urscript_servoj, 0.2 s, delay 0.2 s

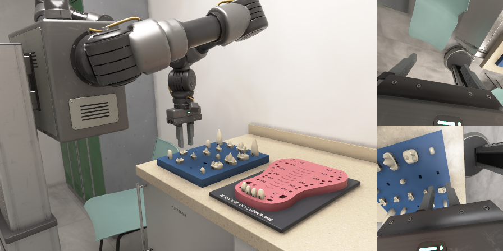R joints 105 12 -111 130 -67 1 119, 374 -106 114, 0 0 -100, -100 6 0, 29. L joints -23 130 19 118 -63 27 140, 414 457 268, 0 0 -100, 0 -100 0, 110. Torso joints 811. Base. Camera -233 -853 400, 62 75 -23, 76 -65 -5
servoj([1.8328, 0.2156, -1.9346, 2.2706, -1.1757, 0.0095, 2.0739]) # right
rq_move(188) # right
servoj([-0.3966, 2.2735, 0.3314, 2.0631, -1.1023, 0.4779, 2.4374]) # left
rq_move(0) # left
set_torso([0.811])
set_base([0.000, 0.000, 0.0000])

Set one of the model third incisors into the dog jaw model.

servoj([1.7913, -0.0075, -1.9022, 2.0444, -1.1751, 0.0485, 2.0891]) # right
servoj([-0.3952, 2.2742, 0.3323, 2.0633, -1.1026, 0.4800, 2.4380]) # left
set_base([0.000, 0.000, 0.0002])
